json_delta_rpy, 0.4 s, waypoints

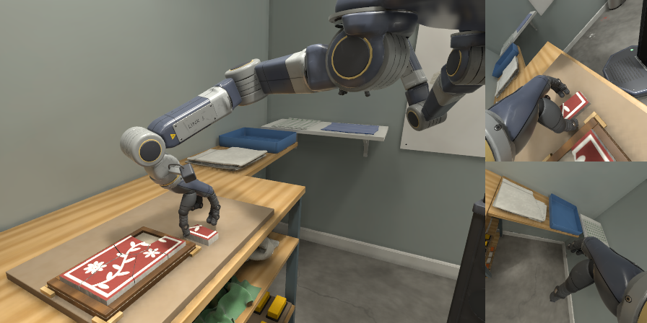R 508 -326 1177, 0 0 -100, 100 0 0, 96, tips 15 -12 123, 21 106 124, 4 106 125, -13 107 122, -28 104 102. L 340 407 912, 0 0 -100, -25 97 0, 59, tips 15 -10 124, 24 -84 126, 7 -84 125, -10 -40 66, -21 -39 60. Base. Camera -235 653 1253, 81 -51 -29, -54 -84 0

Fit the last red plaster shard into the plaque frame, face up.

{"right": {"position": {"x": -0.1, "y": 0.1, "z": 0.1}, "rotation": {"roll": 0.0, "pitch": -0.1, "yaw": 0.0}}, "left": {"position": {"x": 0.0, "y": 0.0, "z": -12.0}, "rotation": {"roll": 0.1, "pitch": -0.1, "yaw": 0.1}, "thumb": {"thumb_x": 0.0, "thumb_y": -0.3, "thumb_z": 0.0}, "middle": {"middle_x": 0.0, "middle_y": 0.3, "middle_z": 0.0}, "ring": {"ring_x": -0.1, "ring_y": 0.1, "ring_z": -1.0}, "little": {"little_x": 0.5, "little_y": -0.1, "little_z": -0.6}}, "base": {"forward": 0.2, "left": -0.4, "turn_left": 0.0}}
